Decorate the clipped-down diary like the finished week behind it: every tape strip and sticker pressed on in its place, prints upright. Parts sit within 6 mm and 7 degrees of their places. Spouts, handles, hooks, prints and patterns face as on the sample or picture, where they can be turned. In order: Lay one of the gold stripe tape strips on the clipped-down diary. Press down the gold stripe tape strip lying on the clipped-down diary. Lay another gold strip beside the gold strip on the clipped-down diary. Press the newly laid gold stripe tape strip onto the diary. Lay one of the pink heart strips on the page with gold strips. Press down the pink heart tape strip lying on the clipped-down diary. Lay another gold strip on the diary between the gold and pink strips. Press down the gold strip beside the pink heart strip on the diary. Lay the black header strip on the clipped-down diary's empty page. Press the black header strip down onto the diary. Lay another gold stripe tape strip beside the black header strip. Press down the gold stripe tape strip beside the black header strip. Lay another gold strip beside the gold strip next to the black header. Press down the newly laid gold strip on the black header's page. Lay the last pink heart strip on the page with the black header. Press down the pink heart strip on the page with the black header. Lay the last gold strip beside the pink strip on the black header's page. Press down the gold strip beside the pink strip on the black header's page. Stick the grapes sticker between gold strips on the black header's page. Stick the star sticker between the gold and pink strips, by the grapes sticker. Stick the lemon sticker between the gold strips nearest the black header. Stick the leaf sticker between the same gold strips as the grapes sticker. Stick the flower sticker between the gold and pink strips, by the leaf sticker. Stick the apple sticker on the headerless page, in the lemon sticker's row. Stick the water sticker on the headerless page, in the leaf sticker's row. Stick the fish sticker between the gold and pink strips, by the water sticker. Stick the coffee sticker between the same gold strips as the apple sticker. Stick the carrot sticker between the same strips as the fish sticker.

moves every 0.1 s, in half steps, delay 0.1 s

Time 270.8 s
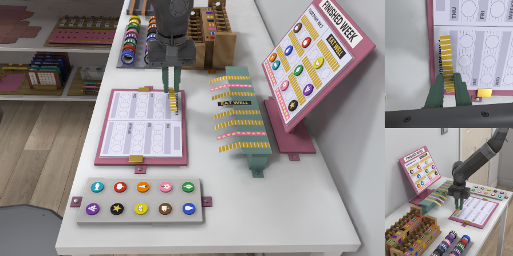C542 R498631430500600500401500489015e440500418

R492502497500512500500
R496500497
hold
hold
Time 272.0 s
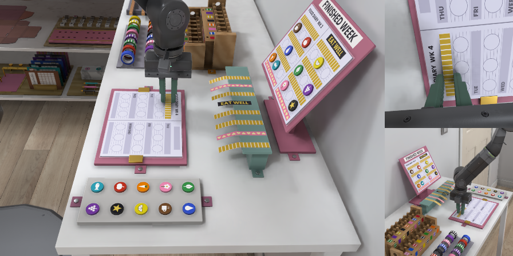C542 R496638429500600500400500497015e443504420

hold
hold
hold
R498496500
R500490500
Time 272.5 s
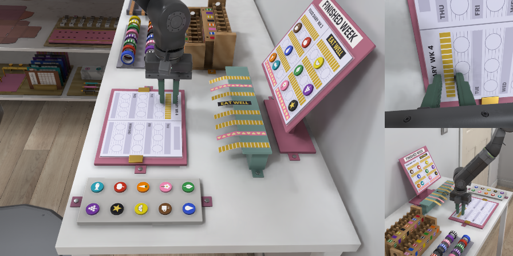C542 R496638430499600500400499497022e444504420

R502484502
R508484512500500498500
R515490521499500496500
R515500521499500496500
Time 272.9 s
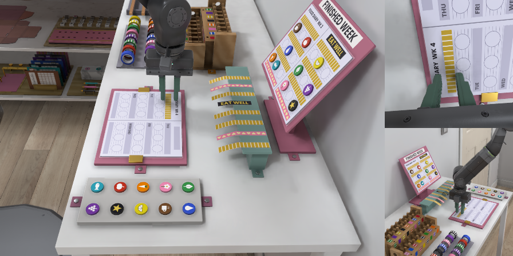C542 R497636431500600501400500497022e443503420

R511508516501500496500
R507514507
R500516500
R498514500
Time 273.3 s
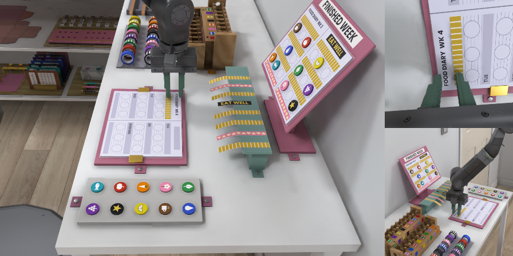C542 R500638435503600500400503497022e444505422

R498512500
R498504500
R499494496
R500488478
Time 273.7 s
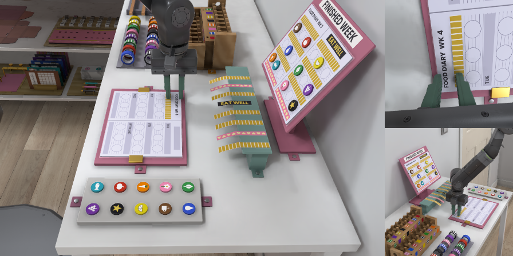C542 R500638435502600500400502497022e444506423

R499486459
R500494455
R500502465
R499508480
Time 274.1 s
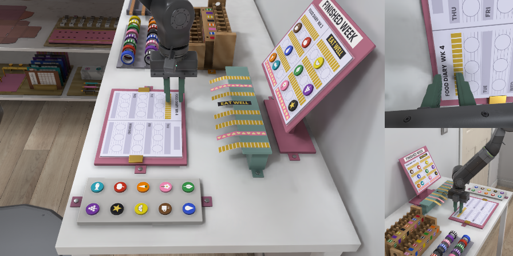C542 R500637428503600500400503497022e444504419

R497512491
R498514498
R498510500
R498504500
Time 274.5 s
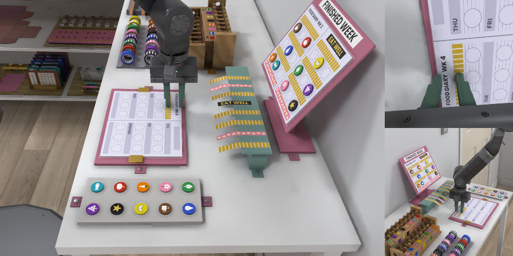C542 R501638425503600500400503497022e446505418

R499494496
R499488480
R498486461
R499492457
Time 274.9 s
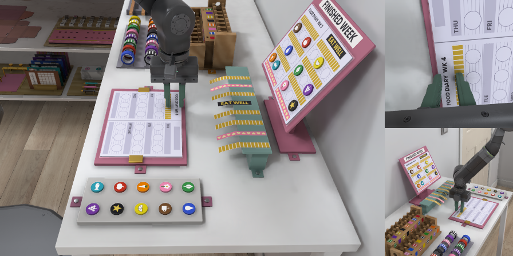C542 R501638424502600500400502497022e445504416

R500502464
R499510480
R499514494
R498512500
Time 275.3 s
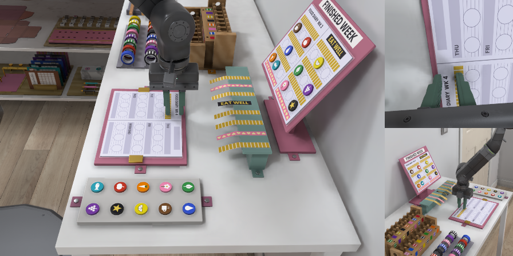C542 R501638417503600501400503497022e446503412

R498510500
R498514500499500506500
R498516500500500510500
hold
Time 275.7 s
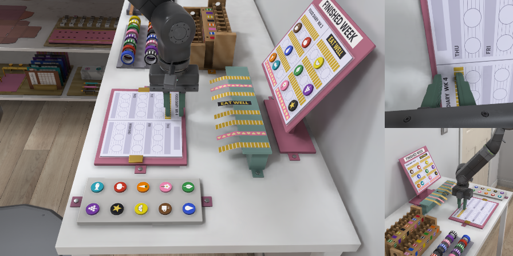C542 R501638417501600500400501497022e447504413

R498516500500500498500
hold
R498516500500500498500
hold
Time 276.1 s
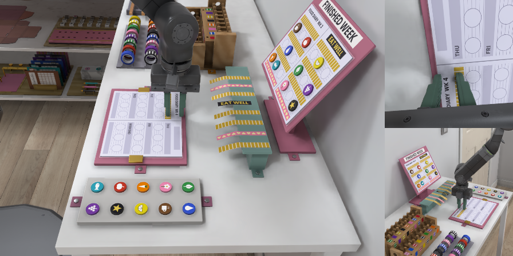C542 R501639417499600500400499497022e448505412

hold
R498500500
R498482500500498500500
R502460502500486498500
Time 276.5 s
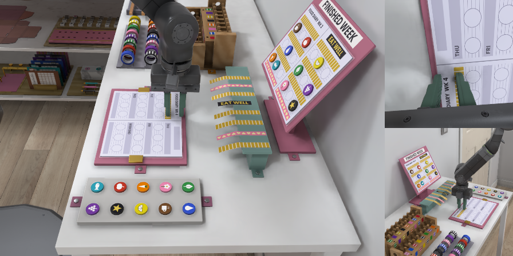C542 R501638417499600500400499497022e448504412

R507448505500474498500
R513450508500466500500
R520454514500462500500
R525460519500462500500
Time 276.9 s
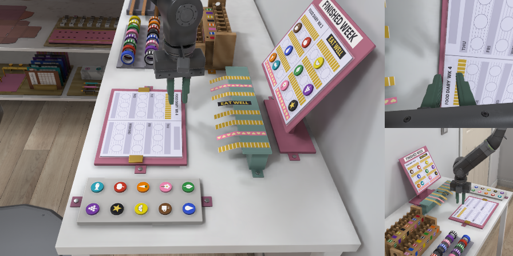C542 R503628418500600500403500476022e443500411

R527464521500462500500
R529468521500462500500
R529472521500460500500
R529478521500460500500
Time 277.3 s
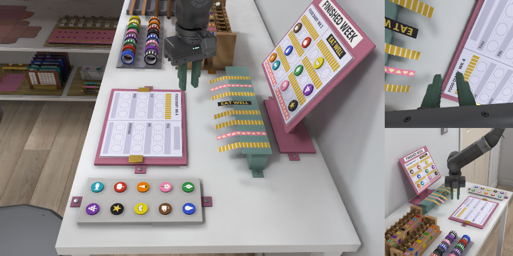C542 R510621423499600500414500449022e442499412

R531482521500462498500
R531486521500462498500
R529488521500462500500
R529492521500462500500
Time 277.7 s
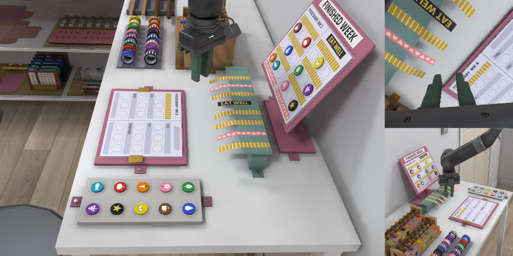C542 R517617428500600500433500426022e444501414

R529496521500462500500
R529500521500462500500
R531502521502460500500
R531504521502460500500
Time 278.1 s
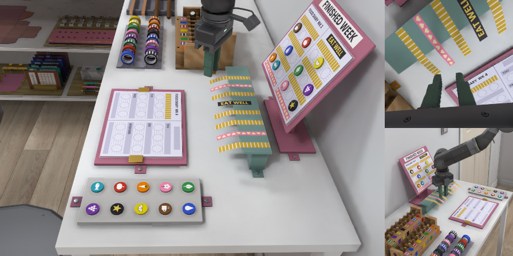C542 R523617432499600500457500410022e447506416

R529504521500462498500
R523504518500462498500
R518502515500462500500
R514502511500464500500
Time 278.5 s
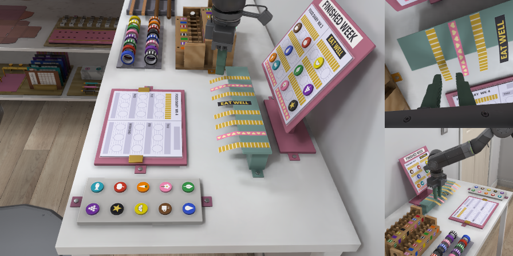C542 R529618437500600500485500401022e451511419

R509502506500470498500
R502500500500482500500
hold
hold
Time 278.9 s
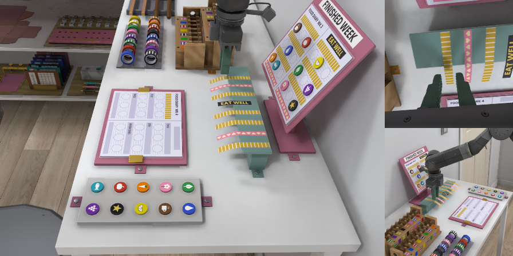C542 R531618438500600500504500400022e453514420

hold
R498508498
R500518498
R500524500
R498522500
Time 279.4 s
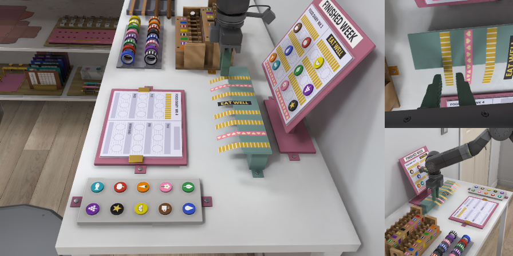C542 R531620438499600500503500400022e453515420

R498518500
R498512498
hold
hold
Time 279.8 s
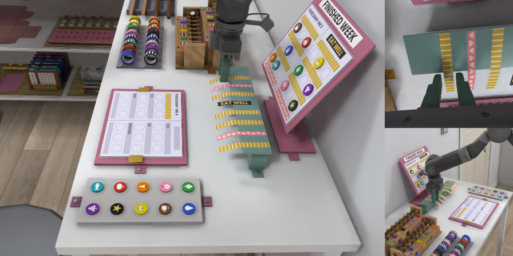C542 R531625438499600500503500400022e455517421

R498498500500500498495
hold
hold
hold
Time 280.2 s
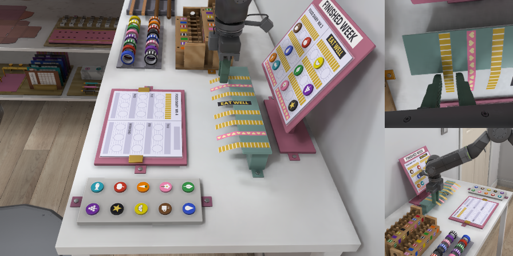C542 R531625438500600500503500400022e455517421

hold
R498498498500500500495
hold
R498498498500500500495
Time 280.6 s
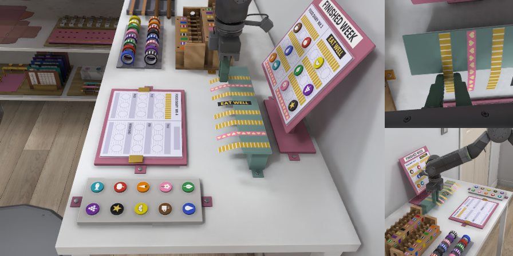C542 R531625438500600500503500400015e455517421

R498496498
R498488498
R498478500
R496472499500506500500
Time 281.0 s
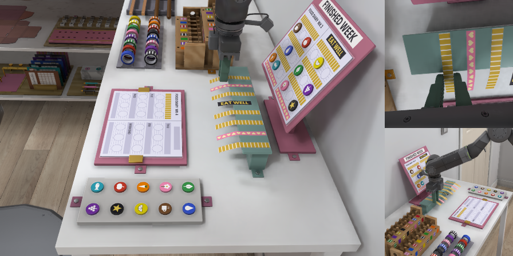C542 R531624438500600500503500400015e454516420

R492472499500512500500
R485476495502520500500
R475480494502530500500
R465490492500536500500
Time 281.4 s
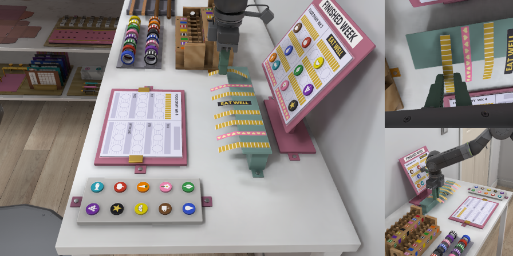C542 R530619438500600500495500400015e452513419

R457496491500538500500
R455498490500538500500
R455498490500538500500
R455498490500538500500
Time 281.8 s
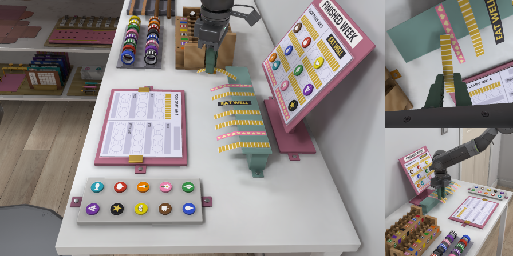C542 R522617436500600501467501406015e447506418

R455498490500538500500
R455498490500538502500
R455500490500538502500
R457502491500540500500
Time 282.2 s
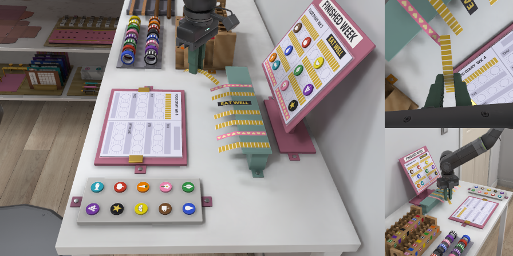C542 R512617434500600500441500419015e442501417

R455506490500540500500
R455514490500538500500
R455524490500538500500
R455530492500538500500
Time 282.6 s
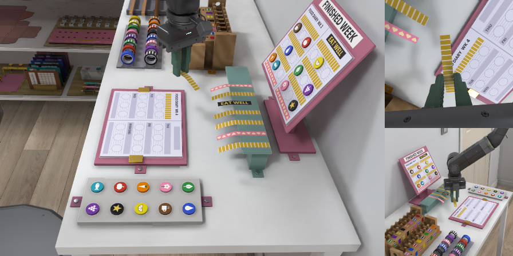C542 R503619433500600500420500440015e437497417

R455534492500538500500
R455534490500538500500
R457532489500538500500
R461526491500538500500
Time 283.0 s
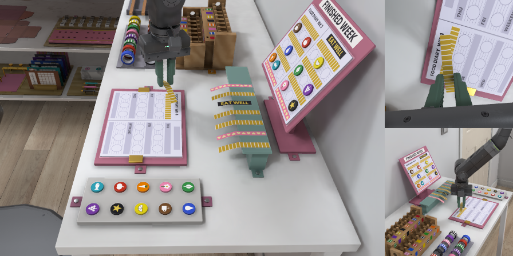C542 R493627431500600500406500466015e436496418

R467520492500538500500
R475512494500530500500
R483504495502520500500
R490500498502512500500
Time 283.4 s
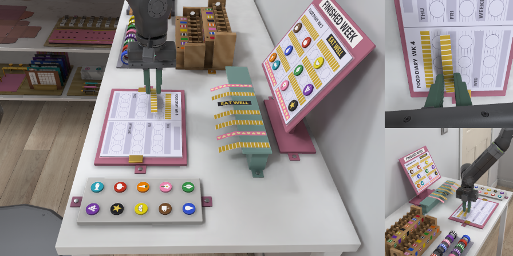C542 R486632429500600500400500492015e435496419

R496498499500504500500
hold
hold
R500510498
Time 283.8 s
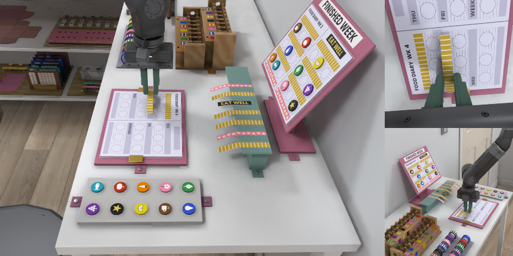C542 R485632429500600500400500497015e435496419

R500522498
R498526498
R498522500
R498516500
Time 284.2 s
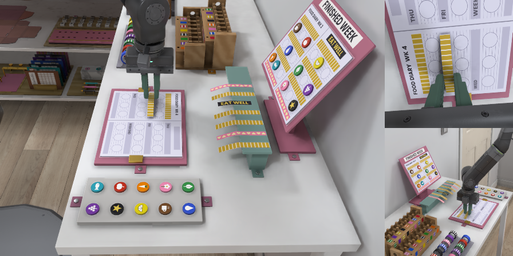C542 R485636429500600500400500497015e437498420

R498510500500500500510
R498506498500500500507
hold
hold
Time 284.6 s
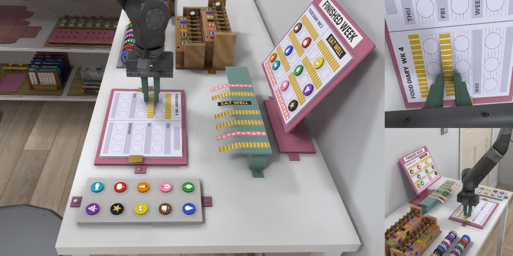C542 R485638429500600500400500497018e439500421

R498498500
R498490500
R502484502
R508486512500500498500
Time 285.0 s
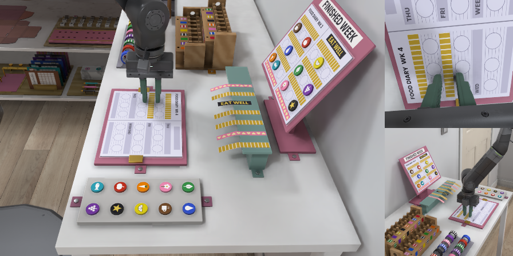C542 R485638429500600500400500497022e438500421

R515490521501500496500
R517500521501500496500
R514508515
R507514507500500498500
